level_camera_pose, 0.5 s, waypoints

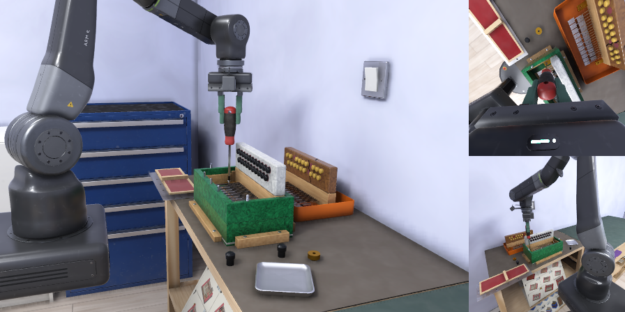R -9 155 1076, 0 100 1, 99 0 -10, 31. Base. Camera 387, 0 23 97, 100 -1 0
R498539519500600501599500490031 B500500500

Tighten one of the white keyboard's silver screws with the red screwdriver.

R497540519500600500539501408022 B500499500
